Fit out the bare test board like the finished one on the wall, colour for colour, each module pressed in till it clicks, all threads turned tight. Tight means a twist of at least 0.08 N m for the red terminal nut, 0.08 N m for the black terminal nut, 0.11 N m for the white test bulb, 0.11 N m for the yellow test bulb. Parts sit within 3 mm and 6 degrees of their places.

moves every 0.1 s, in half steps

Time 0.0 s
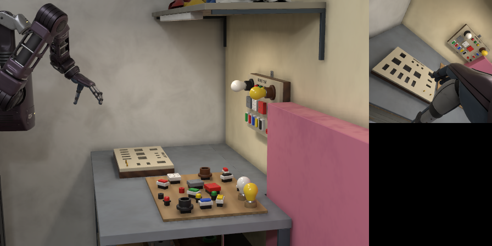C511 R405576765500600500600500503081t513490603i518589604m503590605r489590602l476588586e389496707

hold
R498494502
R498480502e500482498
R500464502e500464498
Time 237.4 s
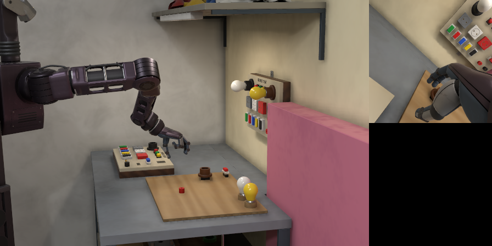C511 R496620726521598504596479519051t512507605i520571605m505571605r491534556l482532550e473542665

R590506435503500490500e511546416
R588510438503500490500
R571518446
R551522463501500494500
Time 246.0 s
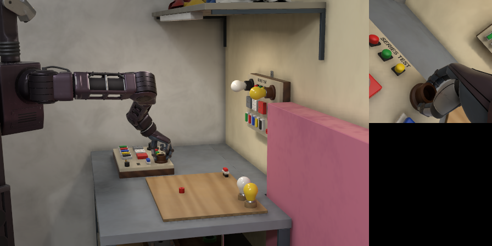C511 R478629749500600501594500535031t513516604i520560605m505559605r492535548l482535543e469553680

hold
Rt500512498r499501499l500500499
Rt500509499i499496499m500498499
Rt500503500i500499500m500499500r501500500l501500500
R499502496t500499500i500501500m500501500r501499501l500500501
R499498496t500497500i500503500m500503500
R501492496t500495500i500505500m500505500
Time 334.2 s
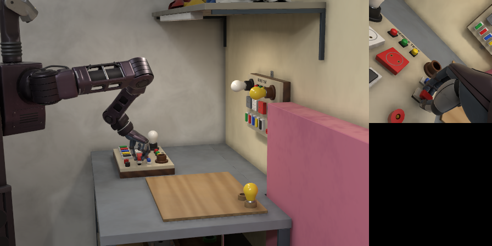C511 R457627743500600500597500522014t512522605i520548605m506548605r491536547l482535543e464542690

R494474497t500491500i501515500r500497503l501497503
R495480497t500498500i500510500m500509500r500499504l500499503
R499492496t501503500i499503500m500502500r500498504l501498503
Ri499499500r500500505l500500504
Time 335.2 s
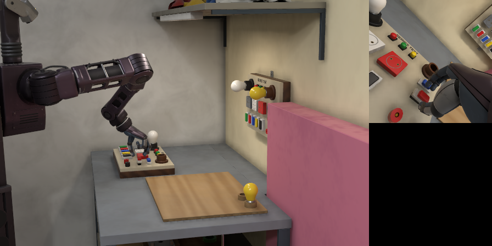C511 R456623743500600500597500522030t513518604i520561605m506561605r492534556l482533550e464539690

hold
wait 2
Rt500511500i500489500m500489500
Ri500488500
Ri500492500
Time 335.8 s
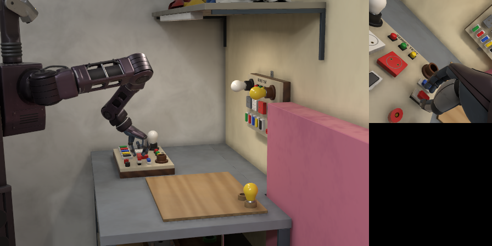C511 R456623743500600500597500522015t513525604i520553606m506553605r492534556l482533550e464539690

Rt501512497i499494498m499495498r500500499l500500499
Rt500502500i500498500m500497500r500499500l500499500
R499504496t501511496i499493498m499494498r500500499l500500499
R499510496t503524487i498486494m499487493r500500498l500500498
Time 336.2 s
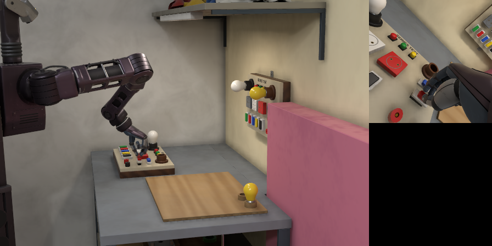C511 R456623743500600500597500522001t513534603i519547605m505547604r492534555l482533550e464539690

R499516496t500503499i500498499m500498499r500501500l500501500
R499520496t500502500i499498500m500500501r500500498l500500498
R499526492t499491503i500503501m501505503r500500501l500500501
R499530490t499491503i500503501m501504502
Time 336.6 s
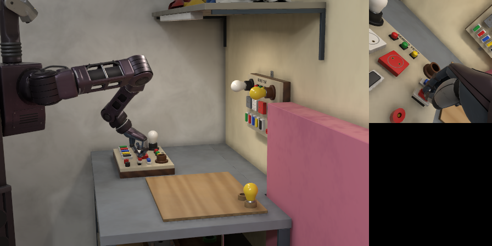C511 R456625743501600501597499523000t513539601i520545604m505544603r492534554l482533548e464541691

R498536488t499490504m501505503
R498544488l500500501
R498550486t500498501i499500500m500501501r500500499l501500500
R498542488t501507497i499497499m500496498r500500497l501500498
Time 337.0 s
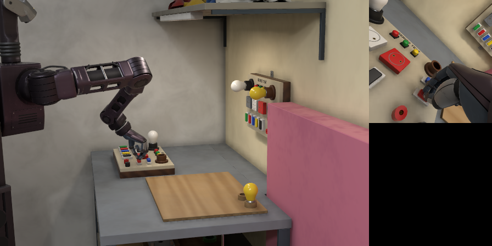C511 R456627743502600502597498523000t513537602i519545604m505546604r492534555l482533550e464543691

R501540490t501508497i499496499
R501528492t501510496i499494499m499495498
R501516494t501511495m499495498r500500498l500500498e490502517
R501508494t501509496m500496499r500500498e490492515
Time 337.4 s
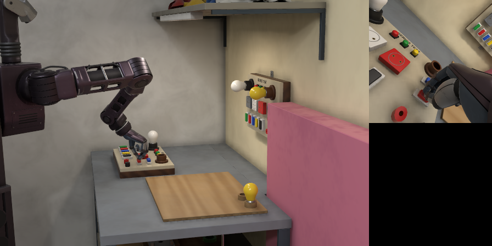C511 R456627743501600501597499522000t513539601i519544603m504543603r492534552l482533547e464542691

R499504494t502507497i499497499m500498499r500500498l500500498
R499502494t500492503i501506502m501505502r500500504l500500504
Ri501506502r500501504
Ri501505502
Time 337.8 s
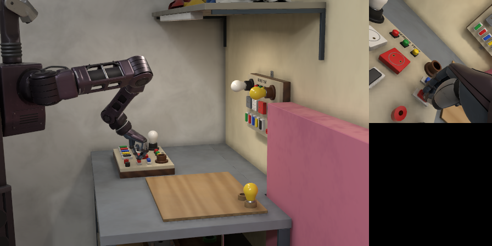C511 R456626743500600500597500523000t513534603i519545604m505546604r492534554l482533549e464541691

Rt500496501m500502501r500500502
R501500496t500492501i501510502m500507501
R503478495t500481500i501524500m500520500
R507452491500502500500t500471500i502538498m500530500e490450503
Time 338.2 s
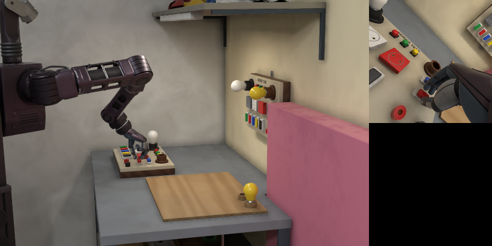C511 R456625742500600500597500522019t512524605i520557606m506555605r492534556l482533550e464540690

R523434473500506500500t500474500i500527499m500526500e494428487
R540432452500510500500i499512500e505434463
R561456431500512500500e520458437
R574482419500512500500e525480428
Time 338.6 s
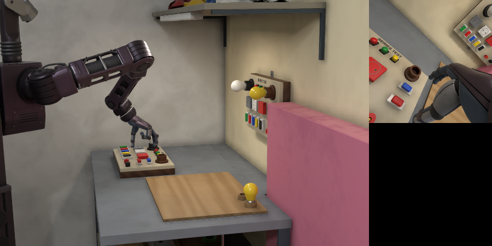C511 R463612734500600500599500517071t512498605i520582605m506581605r492534556l482533550e467528680

R577498415500512500500i500499500e527500420
R577500415500512500500
R577502415500512500500
R575502415500512500500
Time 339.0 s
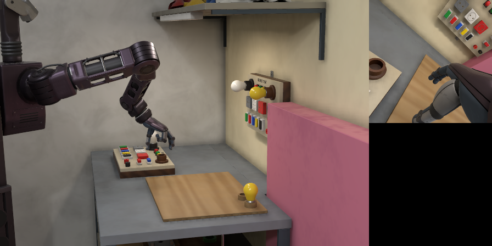C511 R479612717500600500600500508071t512498605i520581605m506581605r492534556l482533550e472529659

R575502415500512500500e508524412
R577502415500512498500e505542404
R577502413500512498500e498546409
R577502415500512500500e491538418
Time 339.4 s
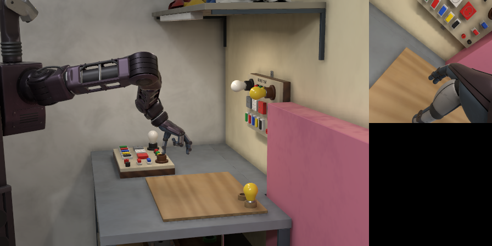C511 R495612700500600500600500500071t512498605i520581605m506581605r492534556l482533550e473536637

R577502415500512500500e486536427
R577502415500512500500e485538437
R575502415500512498500e482530442
R577502413500512498500e484520456
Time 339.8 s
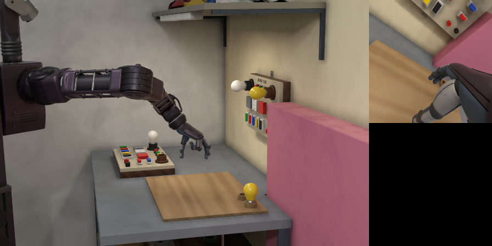C511 R511611682500600500600500491071t512498605i520581605m506581605r492534556l482533550e469544621

R576502417500512500500e485516464
R577502415500514500500e488512473
R576504417500512500500
R577502415500512498500
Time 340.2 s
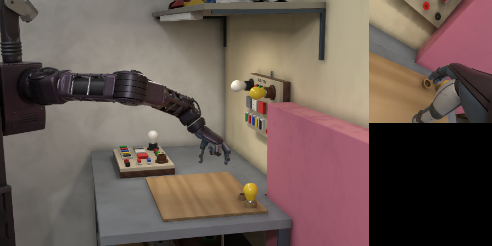C511 R526611665499600500598501482071t512498605i520581605m506581605r492534556l482533550e466547615

R577502415500512498500
R575504415500512500500
R576506417500512500500
R572510422500512498500
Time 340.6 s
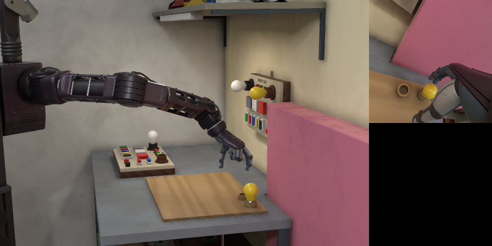C511 R542611648499600500597501474071t512498605i520581605m506581605r492534556l482533550e467548616

R560518437500512498500
R546524453500510500500
R527520474
hold
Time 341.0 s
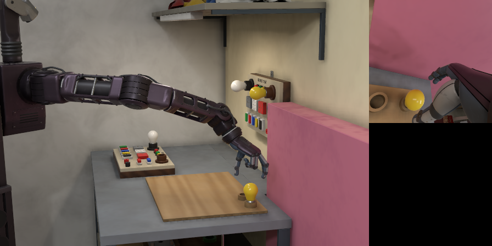C511 R551615638500600500595500468071t512498605i520581605m506581605r492534556l482533550e469550622

hold
hold
hold
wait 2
R506506497
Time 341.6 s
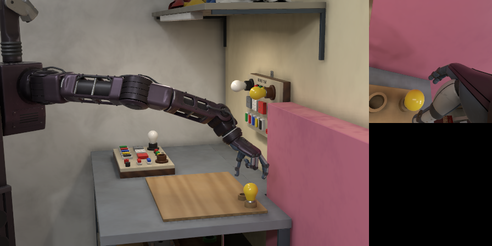C511 R551615638500600500595500468071t512498605i520581605m506581605r492534556l482533550e469550622

hold
hold
R504502497
hold
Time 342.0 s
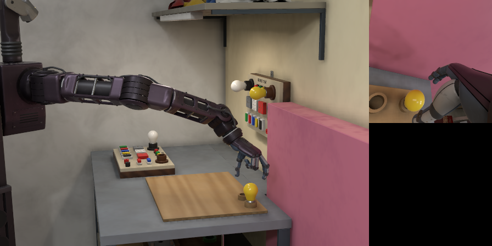C511 R551615638500600500595500468071t512498605i520581605m506581605r492534556l482533550e470551623

R504514497t500503500i500496500m500495500
R506534497
R507548495t500503500i500496500m500495500
R507554495t500503500i500496500m500495500
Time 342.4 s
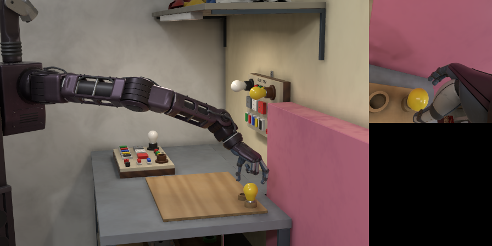C511 R552620638500600500595500468063t513501605i520577605m506576605r492534556l482533550e470553625

R508548497i500496500m500495500
R505534495t500503500i500496500m500495500
R506522497i500495500m500495500
R505512495t500502500i500495500m500495500
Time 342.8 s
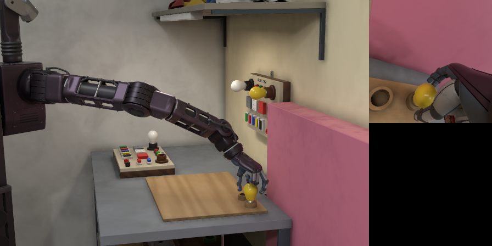C511 R552627638500600500595500468055t513504605i520572605m506570605r492534556l482533550e471557628

Rt500503500i500495500m500495500
Ri500495500m500495500
Rt500503500i500495500m500495500
Rt500503500i500495500m500495500
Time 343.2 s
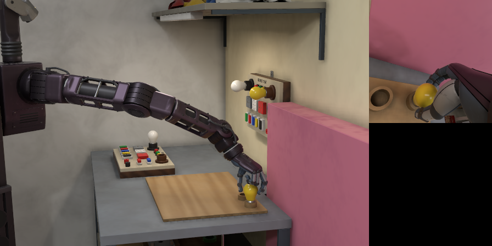C511 R552627638500600500595500468045t513507605i520565605m505564605r492534556l482533550e471557628

Ri500495500m500495500
Rt500503500i500495500m500495500
Rt500499500i500495500m500500499
Rt500502499i500499499m500499499
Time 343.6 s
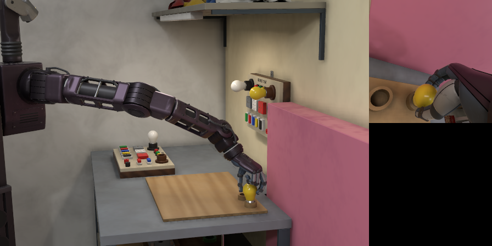C511 R552627638500600500595500468041t513507605i520561606m505560605r492534556l482533550e471557628

R504504497t500508499i500498499m500497499r500500498l500500499
Rt501513499i499496499m500494499l500500498
Rt501510500r500500497l501500498
R505500495t501511499i499493499m500493498l501500498
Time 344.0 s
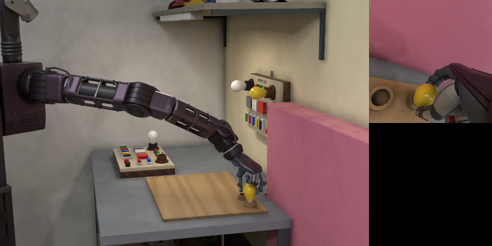C511 R552627638500600500595500468039t513509604i520561605m506560605r492534554l482533549e471557628

R506496497r500500498l501500498
R506486497t500512499r500500498l500500498
R504474497r500500498l500500498
R504460497500498500500
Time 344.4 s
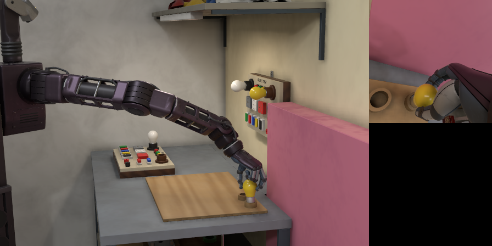C511 R552624638500600500595500468038t513508604i520560605m506559605r492534551l482533546e471555626

R502448498500494500500r500500498l500500498
R493440511500488500500
R480432531500476500500
R465442555500466500500i500495499r500501498l500501499
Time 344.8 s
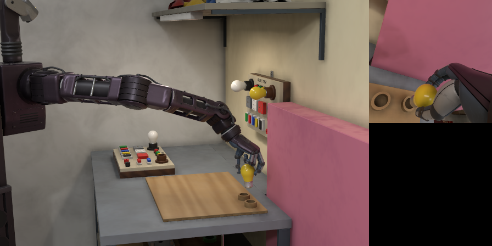C511 R550611641500600500597499477038t513508604i520560605m506559605r492534549l482533544e468550619

R453466573500460502500
R445490584500458502500
R441500589500458502500
R441504589502458502500r499501499l500501499
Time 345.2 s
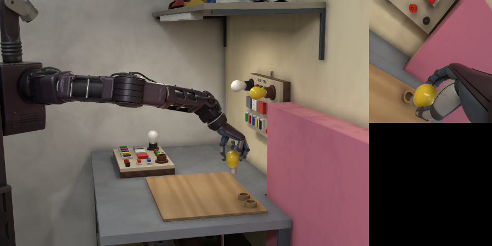C511 R539606658500600499600500505038t513508604i520560605m506559605r492534548l482534544e465548613

R439504589502456502500
R439504589502456502500
R441504589502458500500
R441504589500458502500
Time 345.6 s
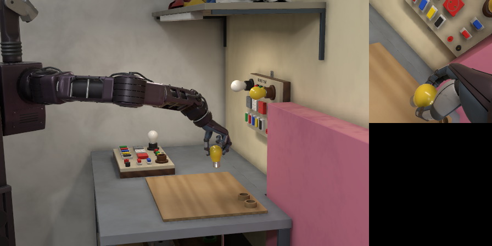C511 R526606677501600500594500535038t513508604i521560605m506559605r491535547l482535543e466549614

R439504589500456502500
R439502589500456502500
R439502589502456500500
R441502587502458500500
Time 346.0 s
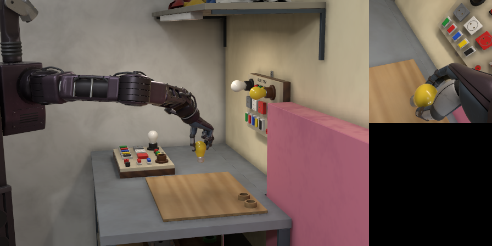C511 R514606696500600499578500562038t513508604i521560605m506559605r491535547l482535543e469548620

R441502587500458502500
R441502587500458502500
R441502587500458502500
R441502587502458500500
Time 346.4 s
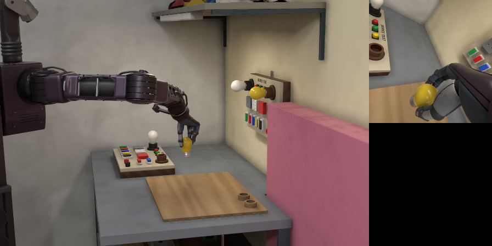C511 R501607715500600499556501583038t513508604i521560605m506559605r491535547l482535543e472548631

R441500589502456500500
R441502589502456500500
R441502587500458502500
R441500587500460502500
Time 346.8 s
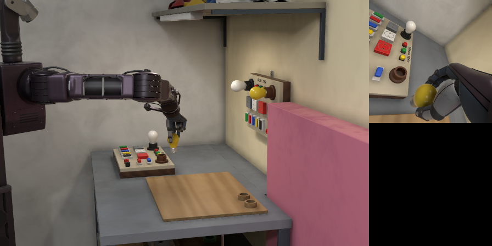C511 R489607734500600500528500596038t513508604i521560605m506559605r491535547l482535543e475549645

R445500582500460500500
R453508569502466500500t502512499i499495499r500501500
R466522549502474500500
R481524527502484500500
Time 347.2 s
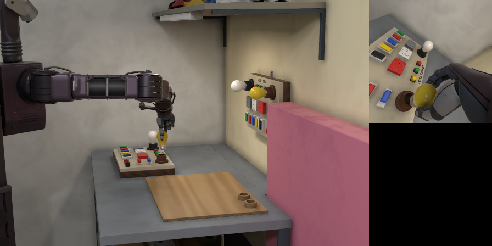C511 R479608749500600500504500600038t514508605i520560605m506559605r491536547l482535543e475552659

hold
R500504498
hold
hold
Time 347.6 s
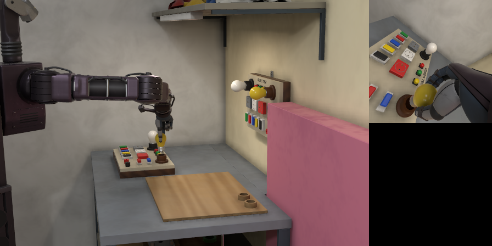C511 R478610751500600500501500600038t514508605i520560605m506559605r491536547l482535543e474553660

Rt499512499
hold
R499500496
hold
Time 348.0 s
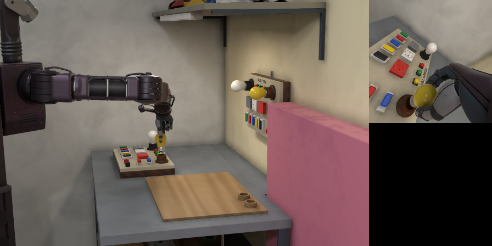C511 R478610750500600500501500600038t513508604i520560605m506559605r491536547l482535543e474553660

R501500496
hold
hold
R502510500494500503500
R502520500490500503500
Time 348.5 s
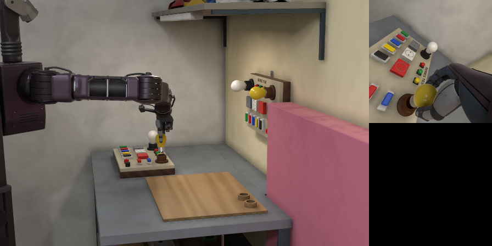C511 R478611750499600498501503600038t513508604i520560605m506559605r491536547l482535543e474553661

R502522500492500503500
R502516498
R502512498
R502512498
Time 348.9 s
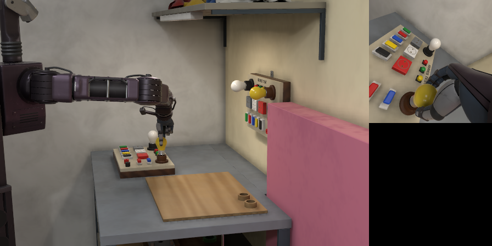C511 R478614751498600495501505600038t513508604i520560605m506559605r491536547l482535543e474554663

R502510498
hold
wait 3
R500504498
R500508498
